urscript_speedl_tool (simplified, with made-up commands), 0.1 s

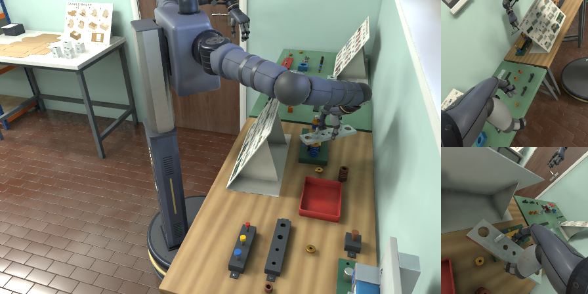R 369 713 1118, 2 100 0, -38 1 93, 46, tips 16 17 124, 23 78 125, 6 78 125, -10 43 56, -22 42 50. L 74 579 1841, 0 100 0, -65 0 76, 57, tips 15 -11 124, 24 -82 125, 6 -83 126, -10 -40 66, -21 -40 59. Base. Camera 1672, -2 56 83, 100 4 0

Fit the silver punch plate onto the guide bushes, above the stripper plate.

right: speedl(in_tool([-0.020, 0.069, -0.012, 0.00, -0.01, -0.70]), a=5)
right: rq_move(172)
right: set_thumb([0.000, 0.000, 0.000])
right: set_index([0.000, 0.000, 0.000])
right: set_middle([0.000, 0.000, 0.000])
right: set_ring([0.000, 0.000, 0.000])
right: set_little([0.000, 0.000, 0.000])
left: speedl(in_tool([0.000, 0.000, 0.000, 0.00, 0.00, 0.00]), a=5)
left: rq_move(105)
left: set_thumb([0.000, 0.000, 0.000])
left: set_index([0.000, 0.000, 0.000])
left: set_middle([0.000, 0.000, 0.000])
left: set_ring([0.000, 0.000, 0.000])
left: set_little([0.000, 0.000, 0.000])
set_base([0.000, 0.000, 0.00])
